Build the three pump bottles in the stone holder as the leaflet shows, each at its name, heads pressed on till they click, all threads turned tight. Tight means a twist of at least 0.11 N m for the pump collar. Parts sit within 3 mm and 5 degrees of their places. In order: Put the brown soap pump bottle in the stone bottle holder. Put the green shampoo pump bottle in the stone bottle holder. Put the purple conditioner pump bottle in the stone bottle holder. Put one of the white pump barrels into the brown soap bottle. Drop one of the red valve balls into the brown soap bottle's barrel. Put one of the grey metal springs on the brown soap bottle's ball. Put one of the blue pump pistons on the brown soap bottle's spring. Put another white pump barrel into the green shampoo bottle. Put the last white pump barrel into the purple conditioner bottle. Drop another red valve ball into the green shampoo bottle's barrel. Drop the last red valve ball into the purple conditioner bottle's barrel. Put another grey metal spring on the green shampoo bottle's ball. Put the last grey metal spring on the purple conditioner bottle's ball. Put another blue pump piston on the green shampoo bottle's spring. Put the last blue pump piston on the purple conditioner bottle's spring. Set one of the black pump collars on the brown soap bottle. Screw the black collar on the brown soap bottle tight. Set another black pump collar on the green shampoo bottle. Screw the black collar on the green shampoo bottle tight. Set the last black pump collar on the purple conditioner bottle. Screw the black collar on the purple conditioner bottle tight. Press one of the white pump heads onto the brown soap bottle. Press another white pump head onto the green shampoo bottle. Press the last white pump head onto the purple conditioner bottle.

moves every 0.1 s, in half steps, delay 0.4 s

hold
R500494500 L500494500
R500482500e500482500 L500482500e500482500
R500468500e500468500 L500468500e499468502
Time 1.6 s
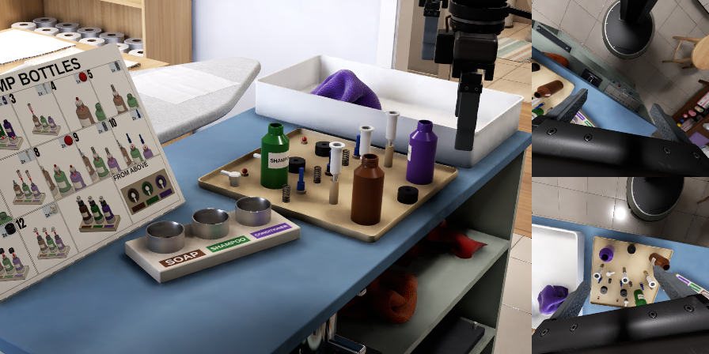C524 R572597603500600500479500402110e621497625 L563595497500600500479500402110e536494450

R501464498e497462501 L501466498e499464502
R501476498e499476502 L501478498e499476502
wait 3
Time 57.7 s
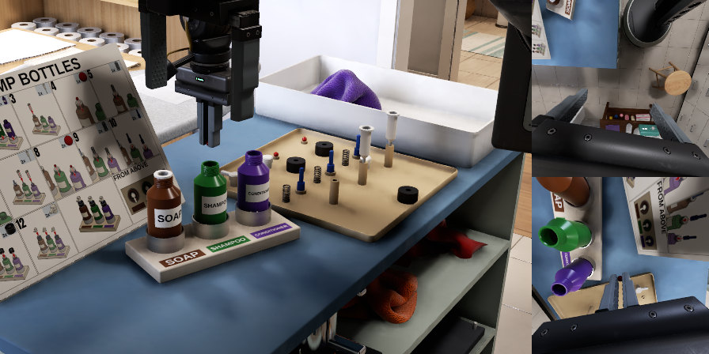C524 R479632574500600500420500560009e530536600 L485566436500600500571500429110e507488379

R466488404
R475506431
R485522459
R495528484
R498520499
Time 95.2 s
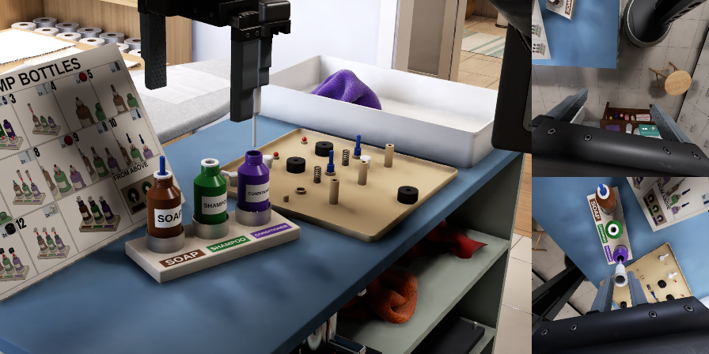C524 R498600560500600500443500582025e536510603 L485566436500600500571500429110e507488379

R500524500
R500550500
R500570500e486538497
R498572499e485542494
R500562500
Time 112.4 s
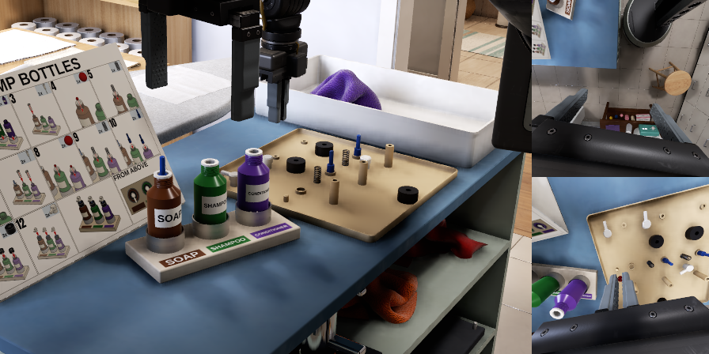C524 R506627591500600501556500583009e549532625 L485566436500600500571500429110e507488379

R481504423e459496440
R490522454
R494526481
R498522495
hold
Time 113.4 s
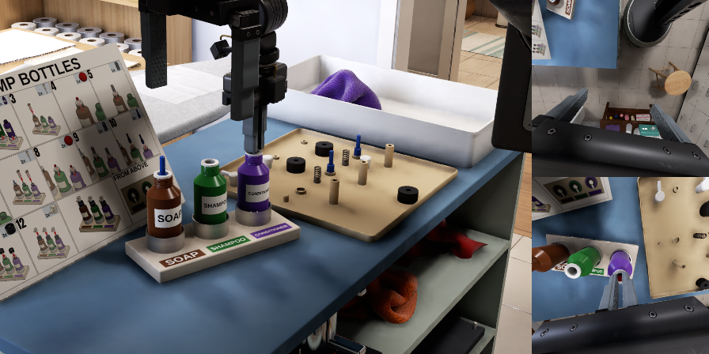C524 R498628560500600500556500583009e532532603 L485566437500600500571500429110e507488379

hold
hold
hold
R502496501
R506486510500502500500
R514474525500506500500
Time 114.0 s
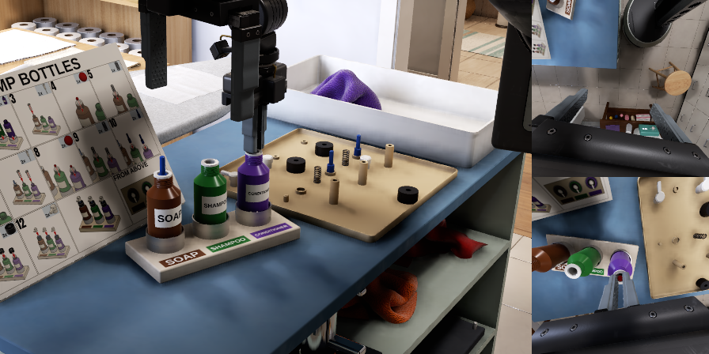C524 R498628560500600500556500583017e532532603 L485566436500600500571500429110e507488379

R532480552500522500500
R548496581500538500500
R560516601500550500500
R565528610500558500500e579518590
R565540610500562500500e580524580
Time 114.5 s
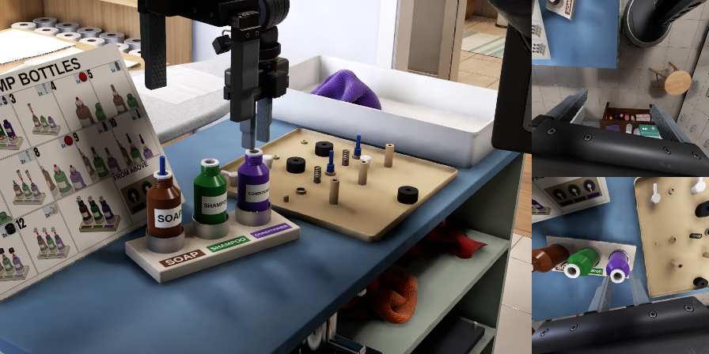C524 R499625563500600500557500582030e533530606 L484566436500600500571500429110e507488379

R563546605500562500500
R561556599500562500500
R554562591500558500500
R546566578500548500500
R535564559500536500500
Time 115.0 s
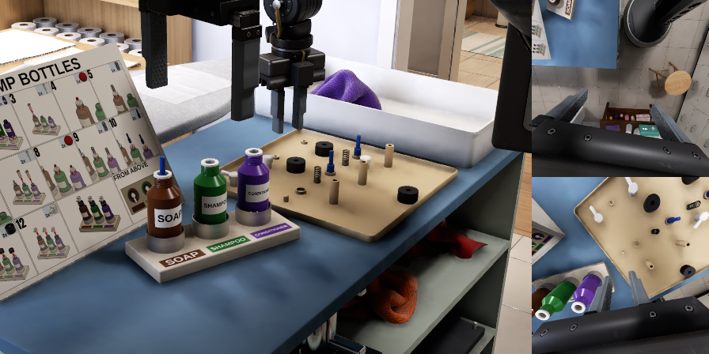C524 R513629587500600500587500550030e551533626 L485566437500600500571500429110e507488379

R518554534500520500500
R509544518500510500500
R501528503
R502516501
hold
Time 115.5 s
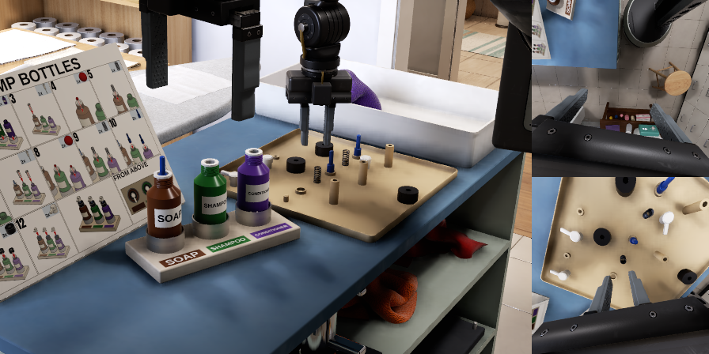C524 R526645608500600500600500507030e568544638 L485566437500600500571500429110e507488379

R500500500
hold
hold
hold
hold
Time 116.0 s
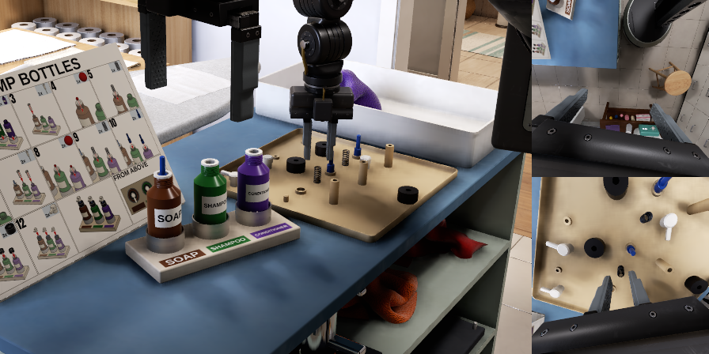C524 R527651610500600500600500502030e570548638 L485566436500600500571500429110e507488379

R501518498e491502495
R502534496e487516491
R501536498
R500522500
R500510500
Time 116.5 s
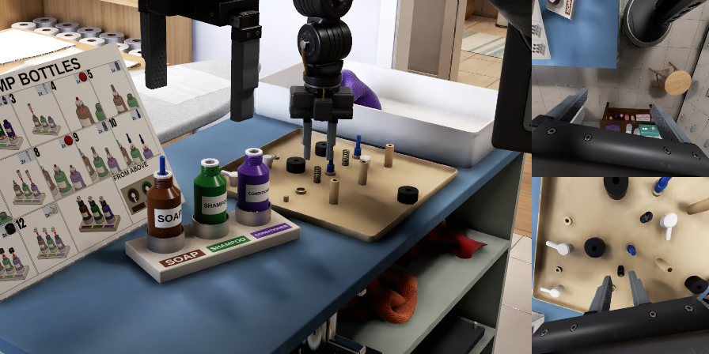C524 R527651610500600500600500502030e570548638 L485566436500600500571500429110e507488379

hold
hold
hold
hold
R500502500500500500496
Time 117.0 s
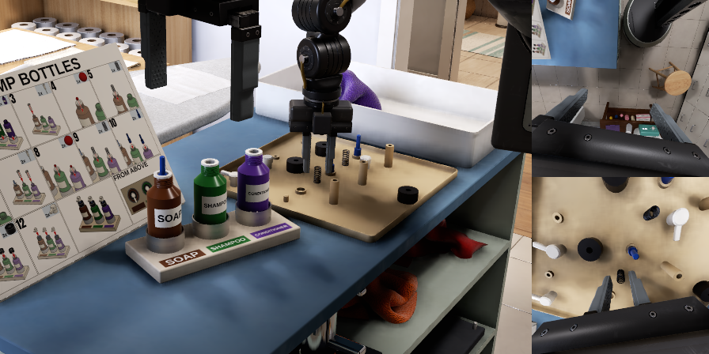C524 R527658609500600500600500502030e568551637 L485566436500600500571500429110e507488379

hold
hold
hold
R500498500500500500496
hold
R500500500500500500496
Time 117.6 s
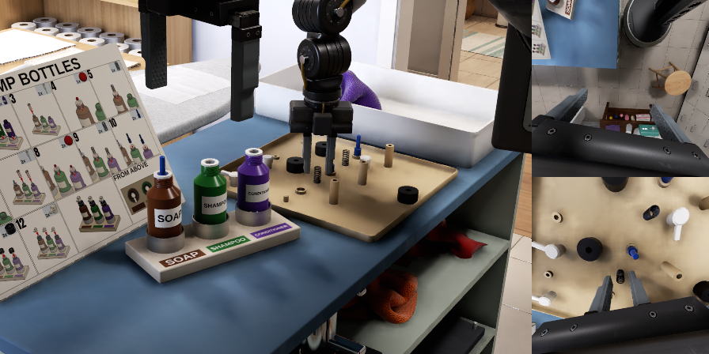C524 R528658609500600500600500502025e568551637 L485566436500600500571500429110e507488379

hold
R502500501500500500496
hold
R500500500500500500496
hold
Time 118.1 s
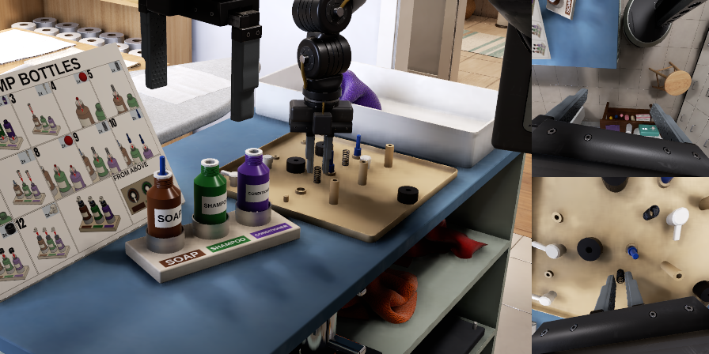C524 R528658609500600500600500502018e568551637 L485566436500600500571500429110e507488379

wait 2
R500488500
R500470500
R497450494
R489432483
R472422463
R453414438501500498500
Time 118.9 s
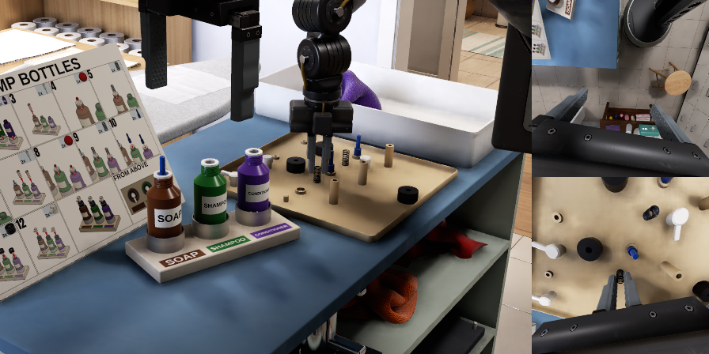C524 R528657609500600500600500503013e568551637 L485566436500600500571500429110e507488379

R438418419e425450454
R431424408e416452441
R427430402e414454431
R428438400e415444420
R424442398e418442410
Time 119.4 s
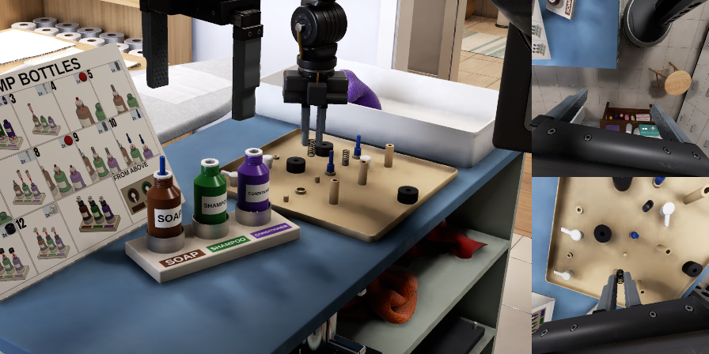C524 R522640603499600500600501502013e564542636 L485566437500600500571500429110e507488379

R423448400e426454408
R423454397e430474401
R424462395e436466393
R427476402e444468390
R435492412
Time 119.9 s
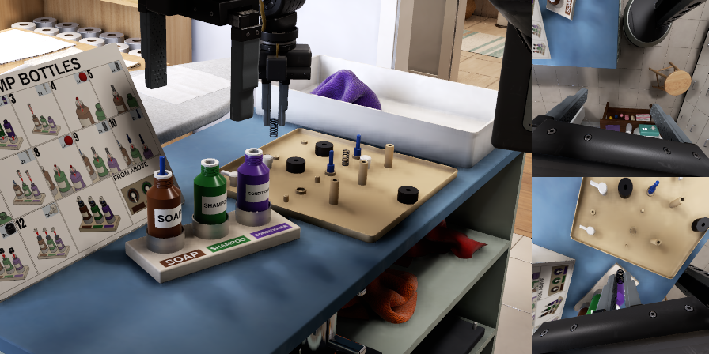C524 R504623578500600500600500502013e543528617 L485566436500600500571500429110e507488379

R451512434
R472528463
R489532487
R498524499
R502512501
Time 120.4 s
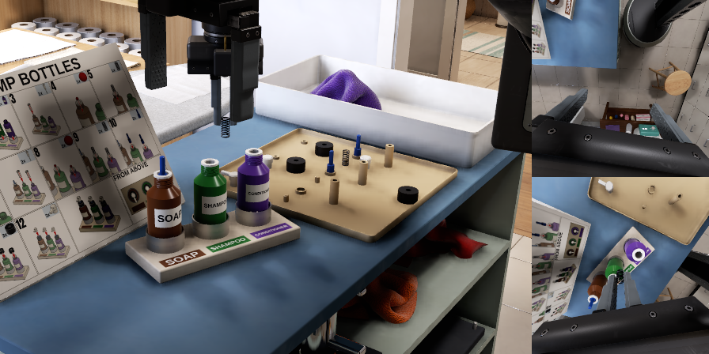C524 R485615554501600500600499502013e527522591 L485566436500600500571500429110e507488379

hold
hold
hold
hold
R499500502
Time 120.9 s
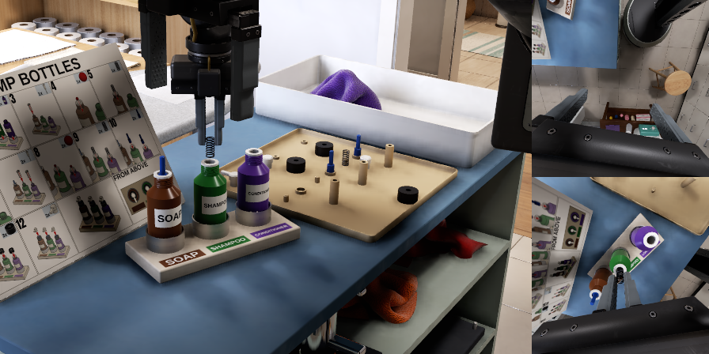C524 R481621549500600500600500502013e524527585 L485566437500600500571500429110e507488379

hold
hold
hold
hold
R500502500
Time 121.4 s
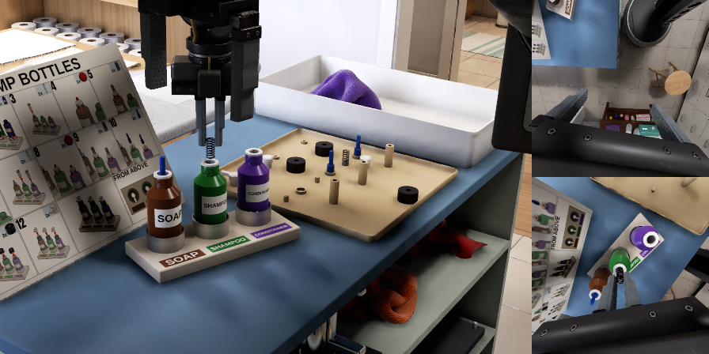C524 R481621548500600500600500502013e524527585 L485566436500600500571500429110e507488379

R499506502
R499510502
R500510500
R500510500
R500510500
R502512501
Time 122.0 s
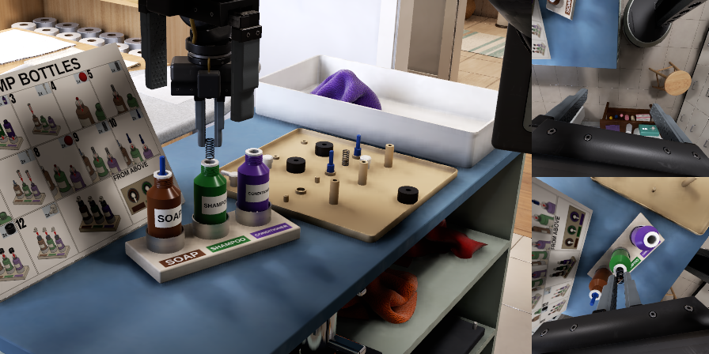C524 R481622548500600500600500502013e524527585 L485566436500600500571500429110e507488379

R502512501
R502510501
R500510500
R500512500
R500512500
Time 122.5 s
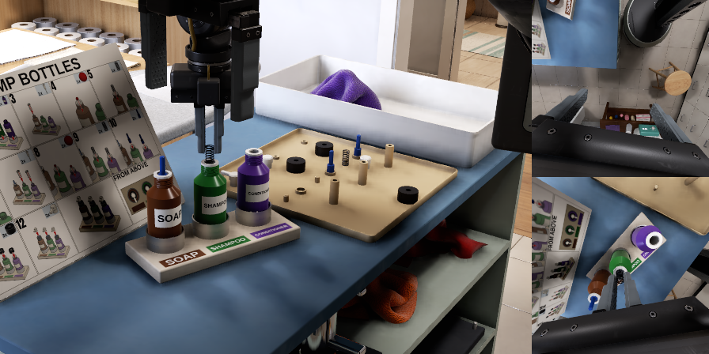C524 R481624548500600500600500502013e523529585 L485566436500600500571500429110e507488379

hold
hold
hold
R500498500500500500516
hold
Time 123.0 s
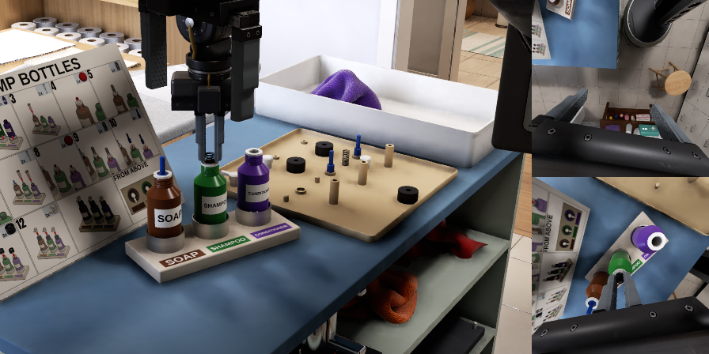C524 R481627549500600500600500502013e523531584 L485566436500600500571500429110e507488379

R500500500
hold
hold
hold
R504490505
R510472512
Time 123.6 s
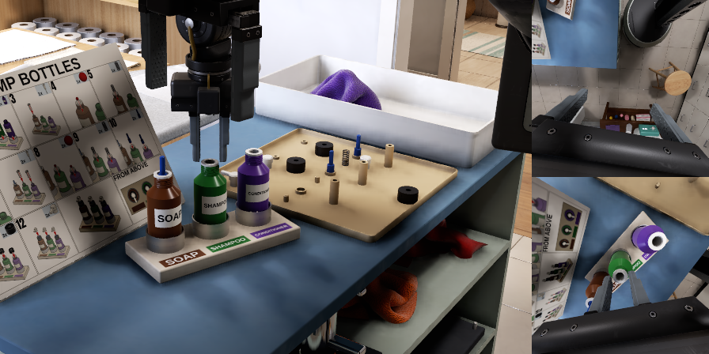C524 R481628548500600500600500502029e523531584 L485566436500600500571500429110e507488379

R525464535500494500500
R547470565500486500500
R567484593500480500500e549472597
R578498606498474499500e560476605
R581508609498470499500
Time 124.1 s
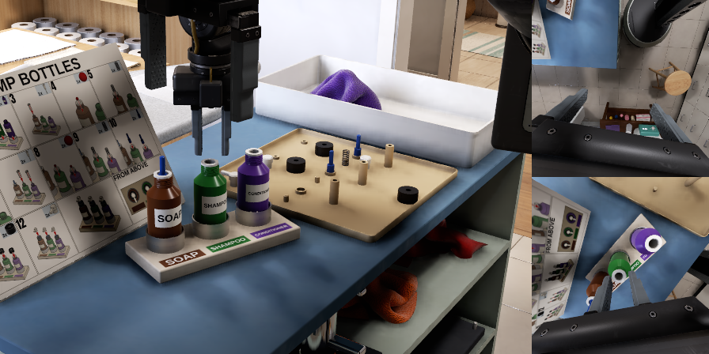C524 R482624550500600500600500503029e524530586 L484566436500600500571500429110e507488379

R579516608500466500500
R578520606500466500500
R579526608501466498500
R580530607501468498500e585506580
R578532606500468500500e591524576
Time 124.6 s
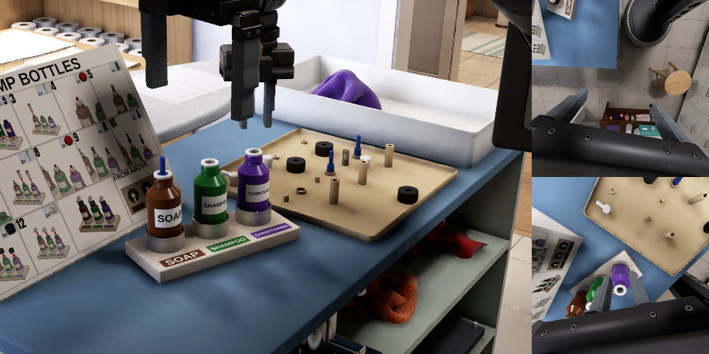C524 R500623574500600500597500524029e537524609 L485566437500600500571500429110e507488379

R578536606500468500500e602540577
R576540605500468500500e607550571
R575546604500468500500e603542558
R572550600500468500500e598546546 Le499498502
R566554590503472499500e586546533 Le502500501
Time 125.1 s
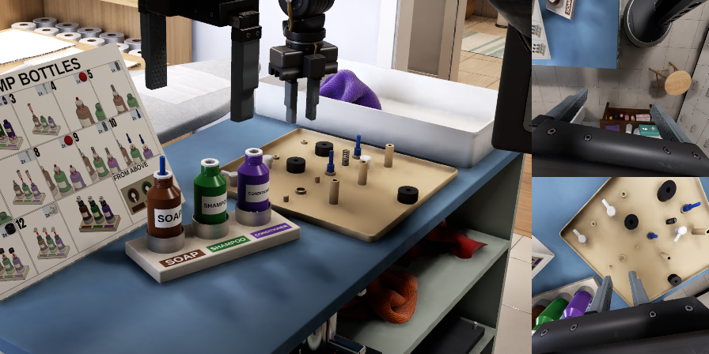C524 R520630601500600500586500551029e558526631 L485566436500600500571500429110e507489379

R556554574503480499500e568538521
R538550553502488501500e539526511
R523546530
R511536514
R503522504500500500500
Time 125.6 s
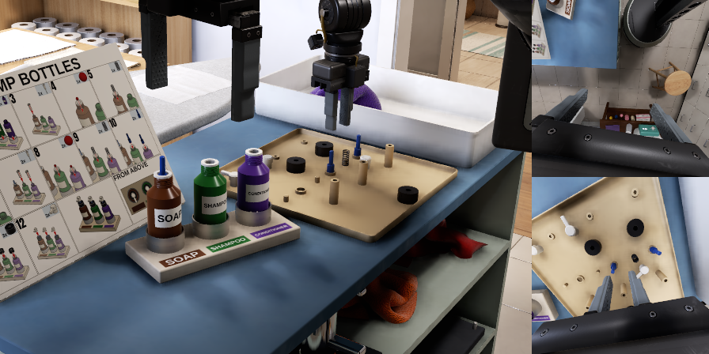C524 R538642625500600500570500572029e584538645 L485566436500600500571500429110e507488379

R498508499
hold
R500500500
hold
hold
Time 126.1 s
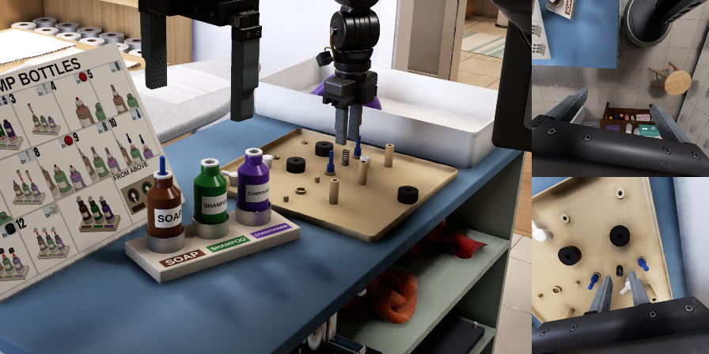C524 R543651631500600500567500574029e588544646 L485566436500600500571500429110e507488379

R500518500
R501534498
R501534498
R500522500
hold
R500504500
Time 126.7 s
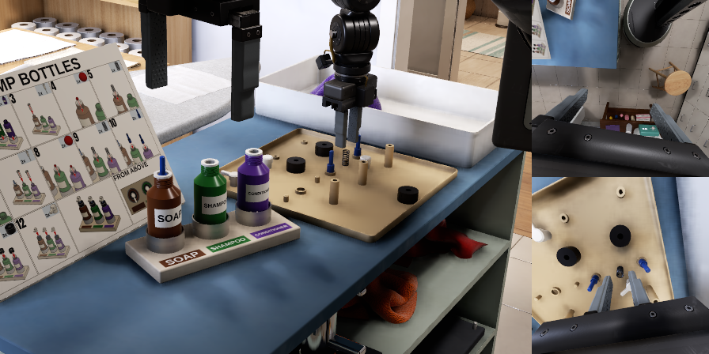C524 R543654631500600500567500574029e588545646 L485566436500600500571500429110e507488379

hold
hold
hold
R501500498500500500496
hold
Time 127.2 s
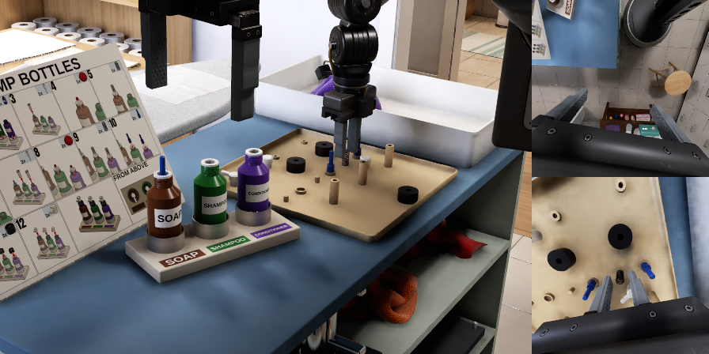C524 R543658631500600500567500574029e587548645 L485566436500600500571500429110e507488379

R500498500500500500496
R500498500500500500496
R500500500500500500496
R500500500500500500496
R500500500500500500496
R500500500500500500496
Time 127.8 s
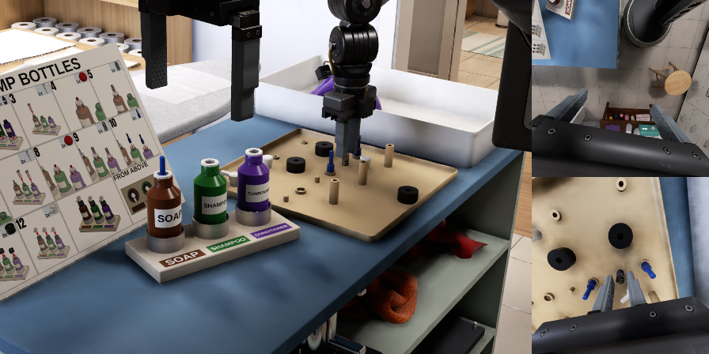C524 R543658631500600500567500574021e587548645 L485566436500600500571500429110e507488379

R500500500500500500496
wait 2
R500500500500500500496
R500490500
R500470500
R496448491
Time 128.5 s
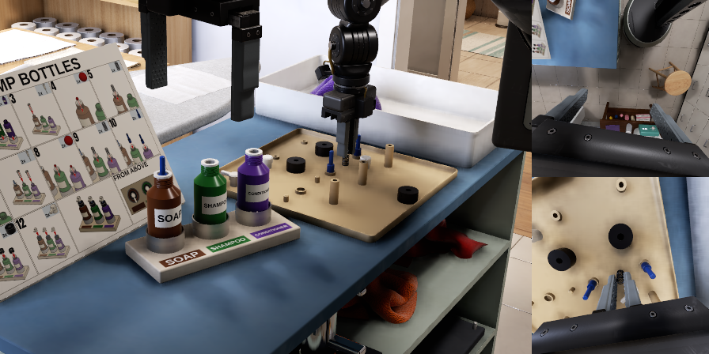C524 R543658631500600500567500574013e587548645 L485566436500600500571500429110e507488379

R487430477
R472422454e475456496
R453420426
R441426404
R433434394
R431442390
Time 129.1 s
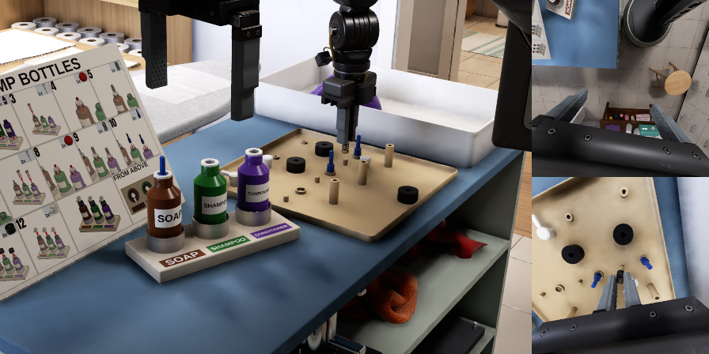C524 R542649629500600500567500574013e588543646 L485566437500600500571500429110e507488379

R433446391e401466444
R433450386e399466434
R430454387e403470427
R427460384e404474419
R429466385e412476414
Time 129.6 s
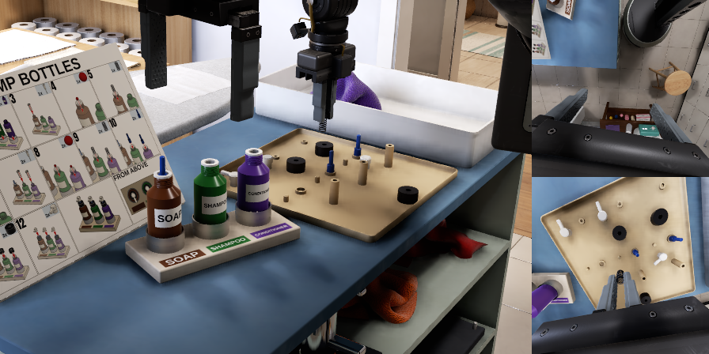C524 R527631606500600501567500574013e570534639 L485566436500600500571500429110e508488379

R433472391e417468403
R439482401e431470408
R452498423e448488426
R469514450
R486522475
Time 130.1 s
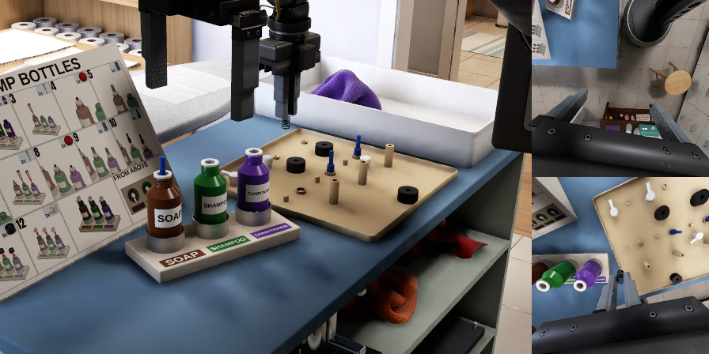C524 R509620578500600500567500574013e545526620 L485566436500600500571500429110e507488379

R495518493
R500512500
hold
hold
hold
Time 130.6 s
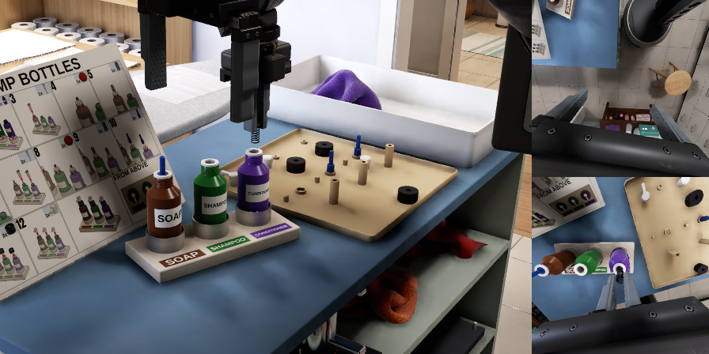C524 R498620560500600500567499574013e533524603 L485566436500600500571500429110e507488379

hold
hold
hold
hold
hold
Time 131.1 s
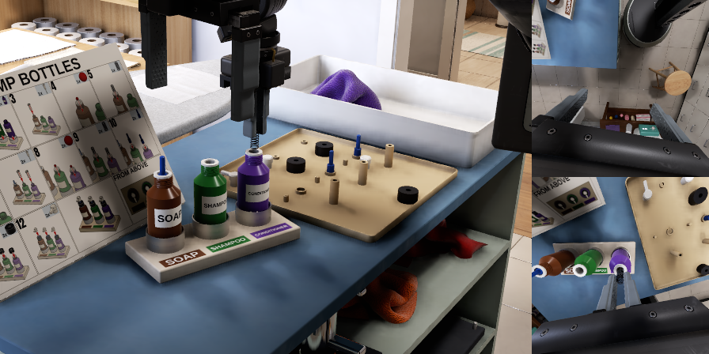C524 R498621560500600500567500574013e532526603 L485566436500600500571500429110e507488379

R499502502
R499506502
R501510503
R501510503
R500512500
R500512500
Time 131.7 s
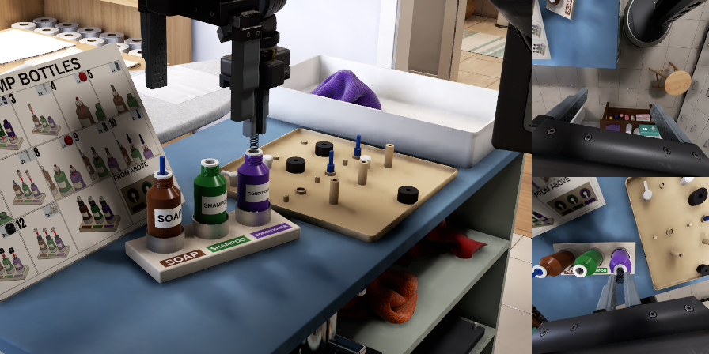C524 R498622560500600500567500574013e532526603 L485566436500600500571500429110e507488379

R501512498
R500510500
R500498500
hold
hold
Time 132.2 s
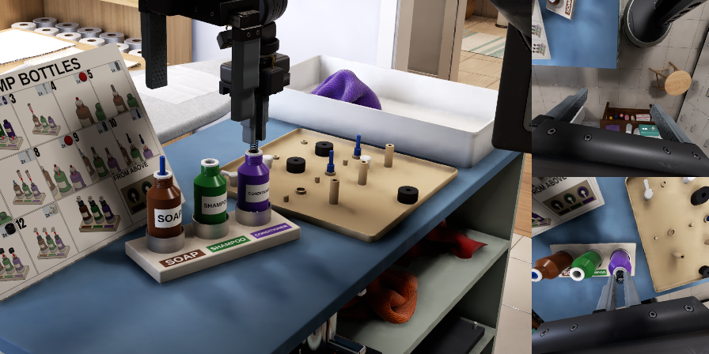C524 R498624561500600500567500574013e532528603 L485566436500600500571500429110e507488379

hold
hold
hold
hold
R500504500
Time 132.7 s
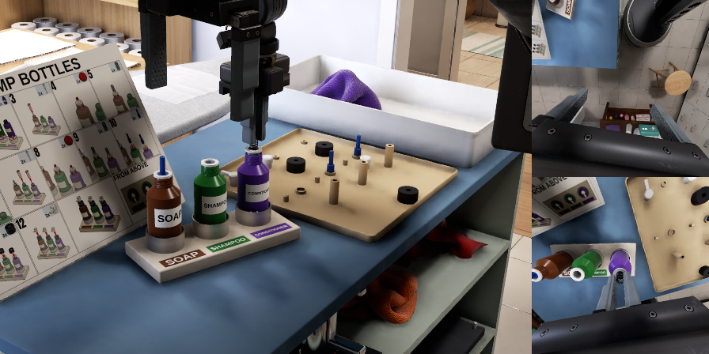C524 R498624561500600500567500574013e532528603 L485566436500600500571500429110e507488379

R500506500
R502508501
R500508500
R500510500
R500510500
R500510500
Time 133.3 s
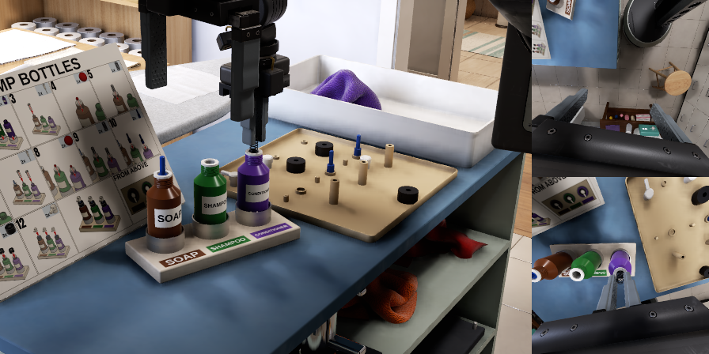C524 R498625561500600500567500574013e532528603 L485566436500600500571500429110e507488379

R500508500
hold
hold
hold
R502500501500500500513
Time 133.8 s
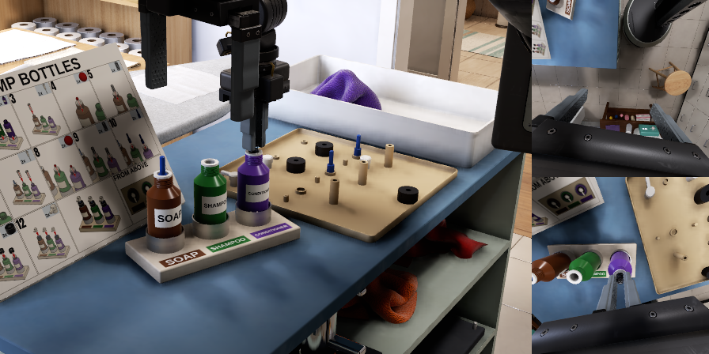C524 R498627561500600500567500574013e532530603 L485566436500600500571500429110e507488379

hold
hold
hold
R502496501
R506484510
R515474523
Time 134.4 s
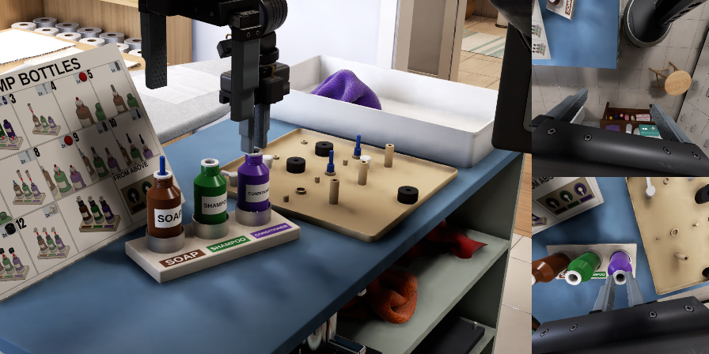C524 R498628561500600500567500574026e532530603 L485566436500600500571500429110e507488379

R532476552
R549486579500502500500
R562500602
R566512608e578500588
R567520609500502500500e582504581
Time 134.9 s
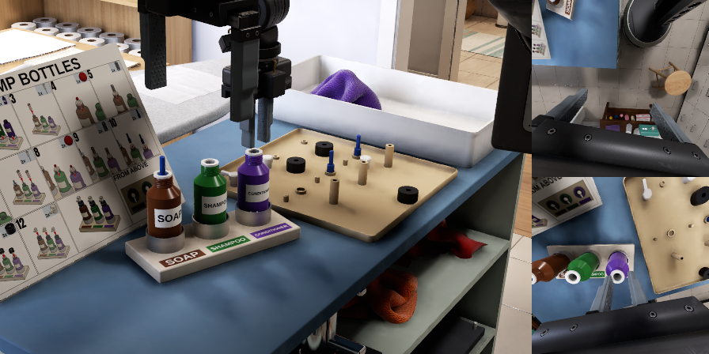C524 R499625563500600500567500574026e533529605 L484566436500600500571500429110e507488379

R567524606e587508576
R565530605500502500500
R562536602500502500500
R560544596
R557550590500502500500
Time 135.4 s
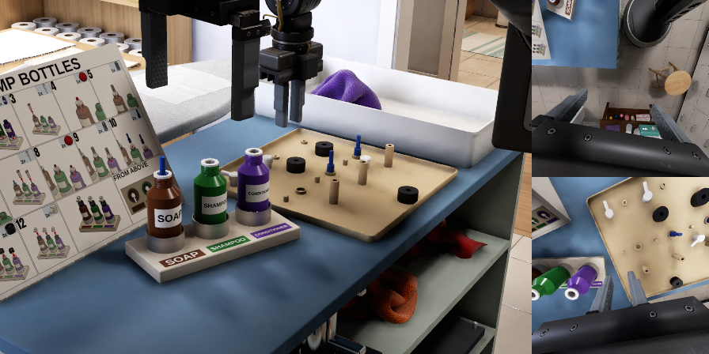C524 R514626586500600500568500573026e551527625 L485566437500600500571500429110e507488379

R546554573500502500500e562542532 Le500502500
R534554556e545542521
R519546532e524538510
R506536514e504524502
R501524503e496514498
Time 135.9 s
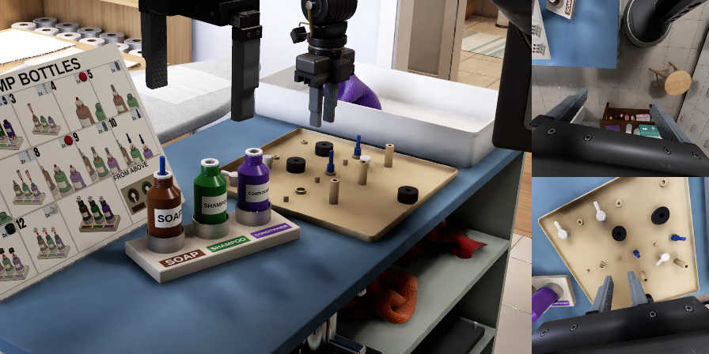C524 R530635612500600500569501572026e573534640 L485566436500600500571500429110e507488379

R500512500e496510498
R500504500e498504499
hold
hold
hold
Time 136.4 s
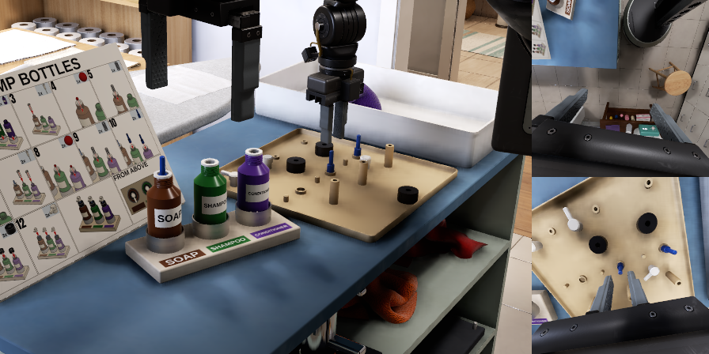C524 R534646620500600500570500572026e579542643 L485566436500600500571500429110e508489379

R501520498
R501540498
R503542499
R499526502
R500512500
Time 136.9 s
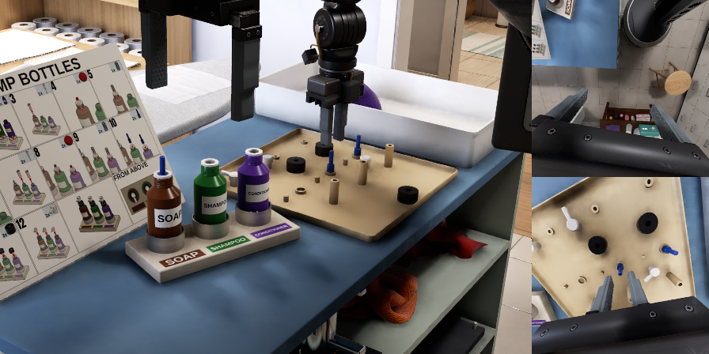C524 R534647620500600500570500572026e579542643 L485566436500600500571500429110e507488379

hold
hold
hold
hold
R499500502500502500496
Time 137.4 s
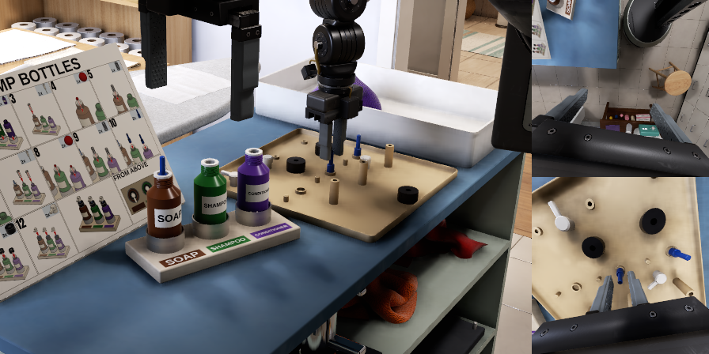C524 R534654620500600500570500572026e577547642 L485566437500600500571500429110e507488379

hold
hold
R501500498500498500496
hold
R500500500500500500496
hold
